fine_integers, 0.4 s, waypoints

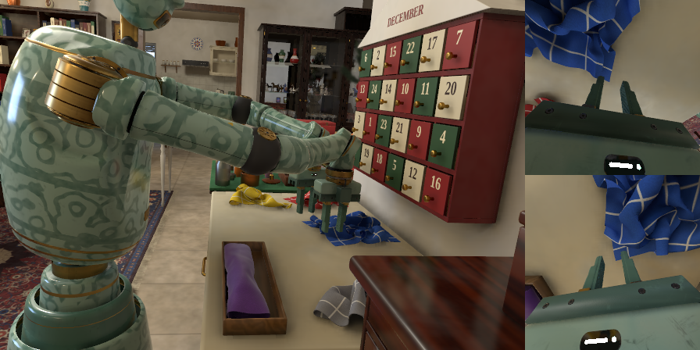R 640 -21 792, -3 -2 -100, 98 19 -3, 30. L 602 121 794, -2 -1 -100, -93 -36 2, 30. Base. Camera 342 -908 1118, 12 97 -21, 99 -11 6
64041,-2053,79172,-19938,-24122,475,3048,60236,12145,79435,25676,-17702,-160,3020,0,0,0

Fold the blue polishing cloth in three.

64089,-2013,79152,-19995,-24153,300,3048,60245,12153,79625,25676,-17711,-132,3020,2,-10,1
